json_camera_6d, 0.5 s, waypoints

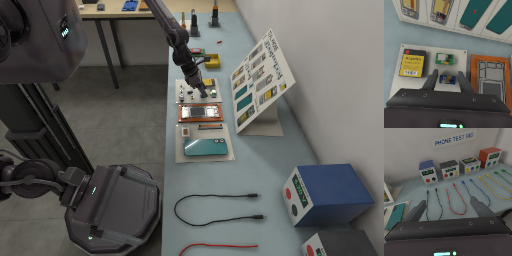R -102 172 468, 88 39 26, -15 77 -62, 110. L 60 -176 1065, 48 58 66, 6 72 -69, 49. Base. Camera 681, 0 -69 -73
{"right": {"position": [-0.102, 0.172, 0.468], "rotation": [0.445, -0.511, -0.735, -0.150, 0.767, -0.624], "gripper": 0.110}, "left": {"position": [0.060, -0.176, 1.065], "rotation": [0.875, -0.371, -0.312, 0.063, 0.725, -0.686], "gripper": 0.049}, "base": [0.000, 0.000, 0.000]}

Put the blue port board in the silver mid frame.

{"right": {"position": [-0.102, 0.172, 0.468], "rotation": [0.445, -0.512, -0.735, -0.150, 0.767, -0.624], "gripper": 0.110}, "left": {"position": [0.060, -0.173, 1.068], "rotation": [0.874, -0.371, -0.312, 0.063, 0.725, -0.686], "gripper": 0.045}, "base": [0.000, 0.000, 0.000]}
